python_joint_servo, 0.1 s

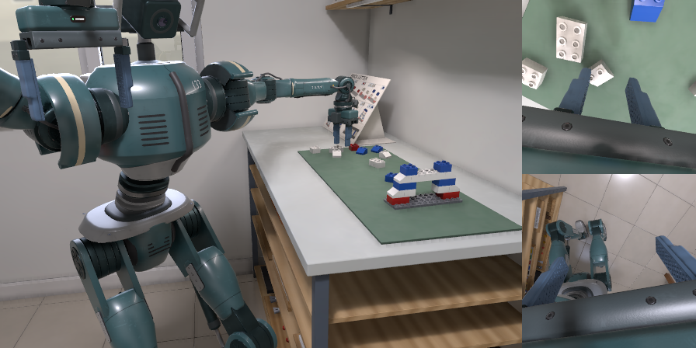R joints -7 129 41 111 -42 100 -138, 314 -273 1194, 0 0 -100, 0 -100 0, 110. L joints 97 122 -95 65 -94 90 22, 52 763 902, 0 -1 -100, 98 -19 0, 45. Torso joints 358. Base. Camera 868 -500 1266, -67 68 -31, 72 69 -4
right.servo_j([-0.117, 2.257, 0.721, 1.931, -0.726, 1.741, -2.401])
right.gripper.move(0.110)
left.servo_j([1.696, 2.130, -1.650, 1.137, -1.636, 1.573, 0.386])
left.gripper.move(0.045)
torso.move(0.358)
base.move(0.000, 0.000, 0.000)

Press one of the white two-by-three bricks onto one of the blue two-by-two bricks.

right.servo_j([-0.118, 2.255, 0.719, 1.931, -0.728, 1.741, -2.403])
left.servo_j([1.696, 2.131, -1.648, 1.141, -1.636, 1.574, 0.389])
base.move(-0.031, 0.025, 0.000)
